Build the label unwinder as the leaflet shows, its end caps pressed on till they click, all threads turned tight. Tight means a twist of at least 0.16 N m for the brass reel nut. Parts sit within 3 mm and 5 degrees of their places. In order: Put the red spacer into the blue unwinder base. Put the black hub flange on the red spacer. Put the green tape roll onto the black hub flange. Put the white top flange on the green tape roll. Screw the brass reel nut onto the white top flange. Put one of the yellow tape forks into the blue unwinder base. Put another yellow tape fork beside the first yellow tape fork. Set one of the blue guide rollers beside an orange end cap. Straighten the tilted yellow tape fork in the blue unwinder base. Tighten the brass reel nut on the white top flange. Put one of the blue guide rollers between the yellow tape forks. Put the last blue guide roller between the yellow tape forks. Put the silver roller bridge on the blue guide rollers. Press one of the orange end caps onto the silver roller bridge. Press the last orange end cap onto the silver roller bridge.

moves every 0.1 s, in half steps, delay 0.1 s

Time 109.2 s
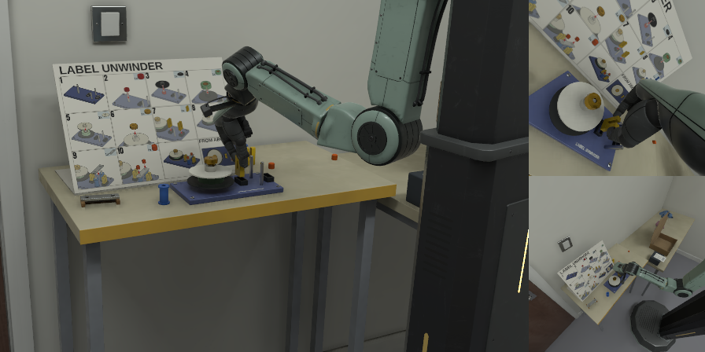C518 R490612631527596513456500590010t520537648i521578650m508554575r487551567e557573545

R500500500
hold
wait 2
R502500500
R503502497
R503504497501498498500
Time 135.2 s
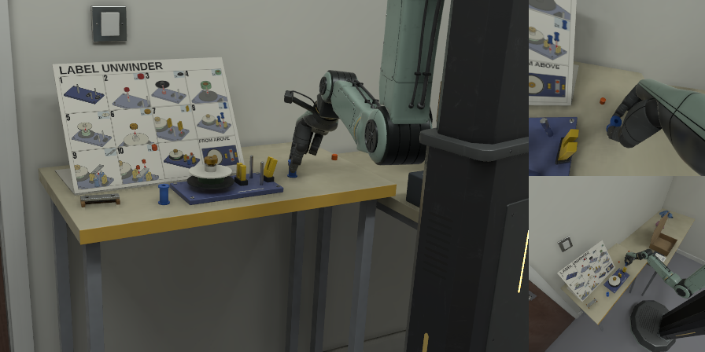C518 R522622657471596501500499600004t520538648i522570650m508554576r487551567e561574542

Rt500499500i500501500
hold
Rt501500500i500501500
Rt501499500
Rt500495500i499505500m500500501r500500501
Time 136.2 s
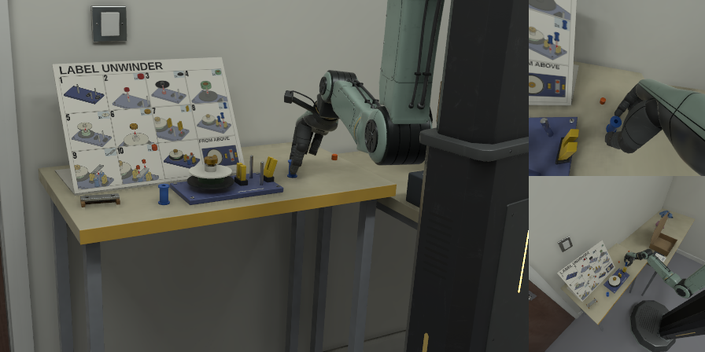C518 R522622657471596501500499600024t519525648i520585650m508552583r487549575e561574542

R500492500
R500482500r500500501
R500466500
R500450500
R495444495501492496500
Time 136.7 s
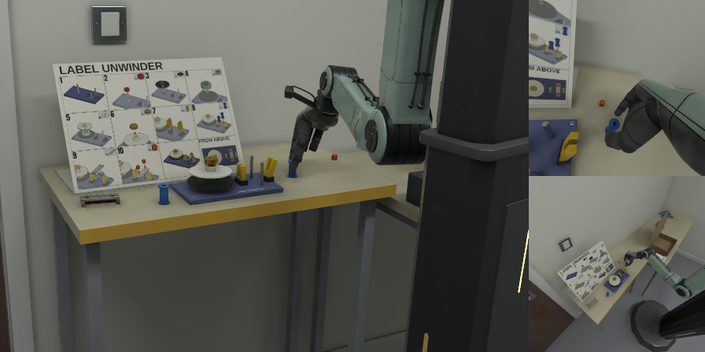C518 R522618657471596501500499600025t519525648i520587650m508552589r487548579e561574543

R489448488502482489500
R480454478504470483500
R473462465505462476500
R467476456504458474500
R464488451504458474500
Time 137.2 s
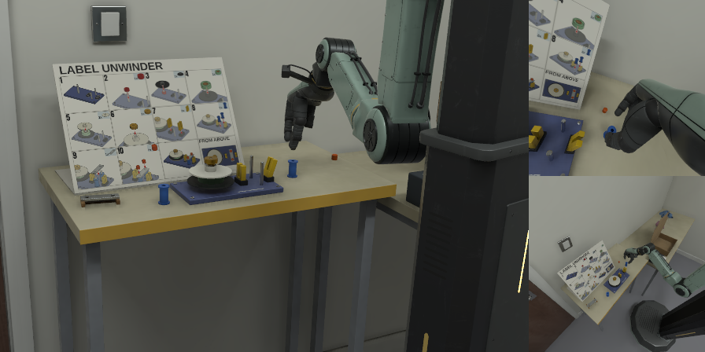C518 R519605652484599500479497598024t519525648i520587650m508552589r487548579e561574544

R467498454503464479500
R473506463501476487500
R482508476501488494500
hold
R500502498
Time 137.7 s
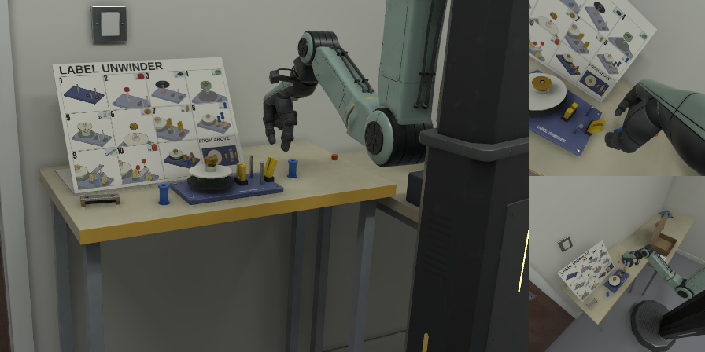C518 R512605641501600501454500589024t519525648i520587650m508552589r487548579e562574541

R500502500499500502500
hold
hold
hold
R496512499
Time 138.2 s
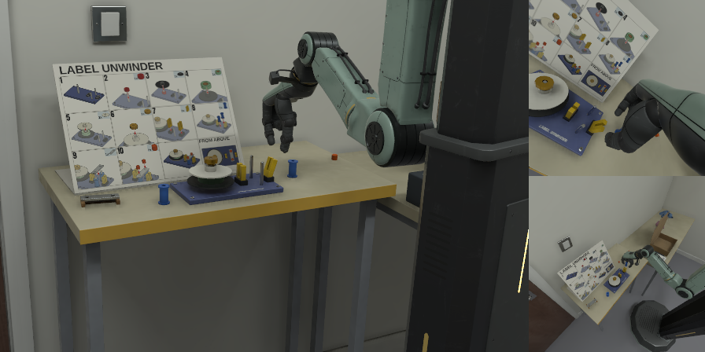C518 R512605641500600500453500588024t519525648i520587650m508552589r487548579e562574541

R491526496
R488536495
R486540495
R488534495
R493524496
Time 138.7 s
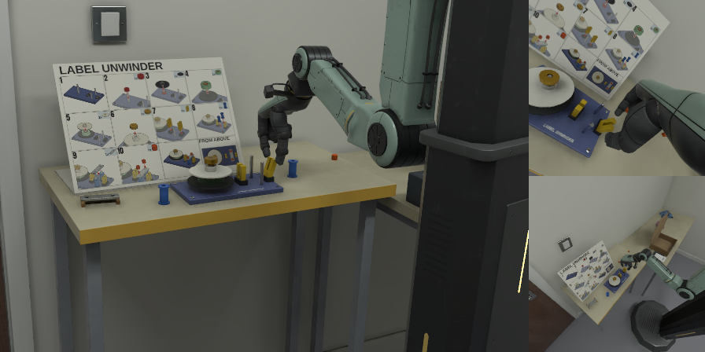C518 R509613640500600500453500588024t519525648i520587650m508552589r487548579e562574540

R497512497
hold
hold
R498500500498500500500
hold
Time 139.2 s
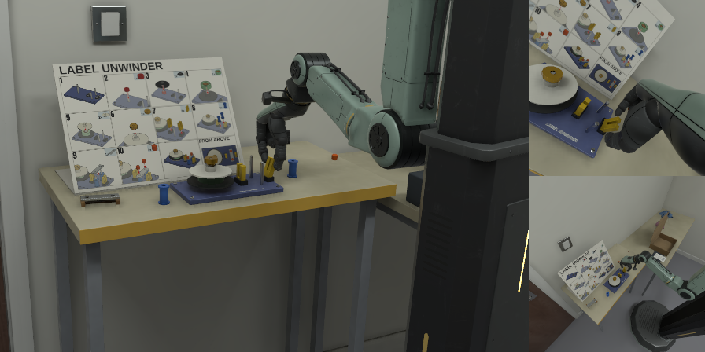C518 R508615640500600500453500588024t519525648i520587650m508552589r487548579e563574539

hold
Rt500501500i500498500
Rt500504500i500495500
Ri500495500
Rt500504500i500495500
Rt500503500i500495500
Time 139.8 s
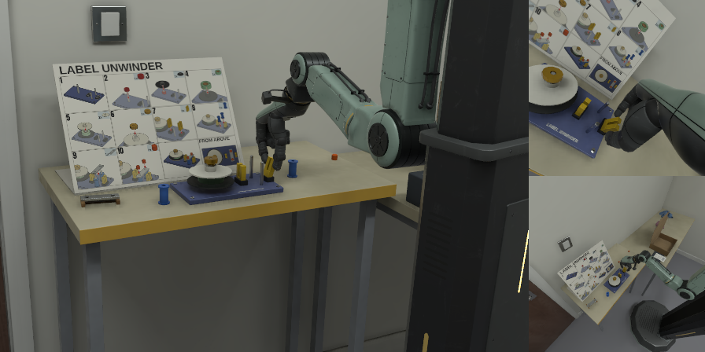C518 R508615640500600499453501588019t519529648i520583650m508552589r487548579e563574539

Rt500503500i501495500
Rt500503500i501495500
Rt500504500i501495500
Rt500499500i500499500
Rt500505499i500493498m500500499r500500499
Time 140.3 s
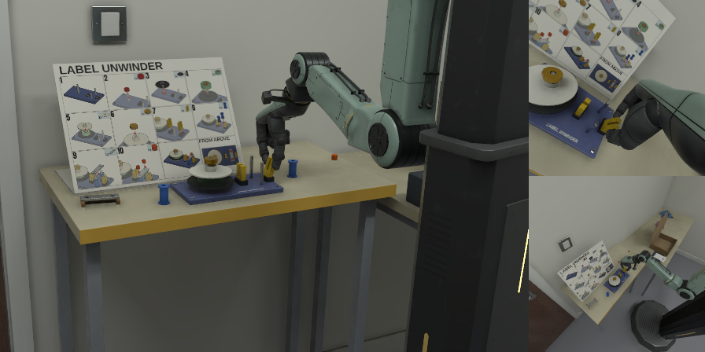C518 R508615640500600499453500588013t520532649i521577651m508552589r487548579e562574539

Rt501512497i502487496m500500496r500500497
Rt502518495i503483494r500500496
R500500500502500500500m500500496r500500496
R498498499504500493500t501518496i502483495m500500496r500500497
R495494497505500486500m500500496r500500497
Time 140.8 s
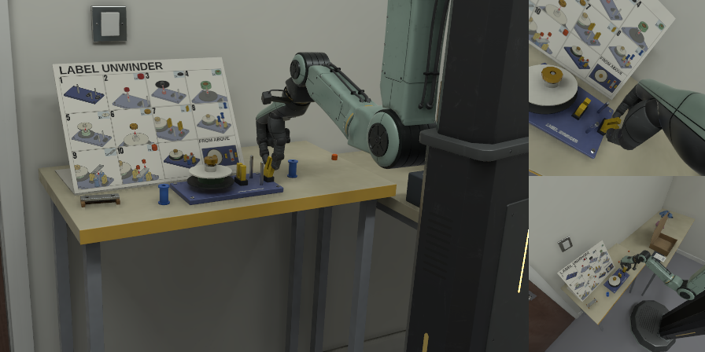C518 R508615640500600500453500588011t520533648i521575650m508552585r487548575e563574539

R491492496508500484500m500500496r500501497
R489492496510500481500
R488492495509500479500t502517495i503482494m500500496r500501497
R490492494509500479500
R491494496509498479500m500501497r500501497
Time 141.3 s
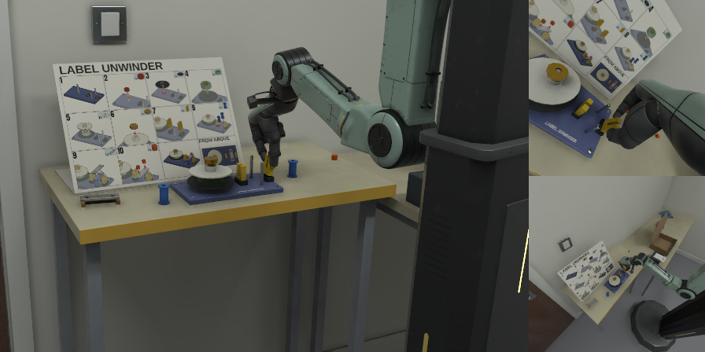C518 R506613639516598508454501589011t519534649i521575650m509553579r487550571e562574540

R491496496508498484500
R495498497506500490500
Rr500501499
R500500500
hold
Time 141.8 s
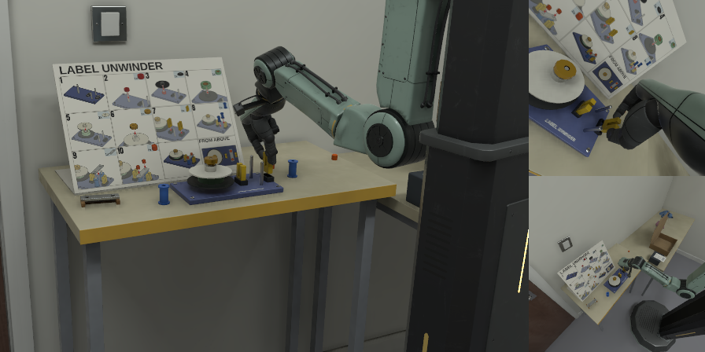C518 R505612638528595514453501588011t519534648i521575650m509554576r487551568e561574541

hold
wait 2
R500502500498500500500
R500506502496500501500
R499508502496500501500
R498510500
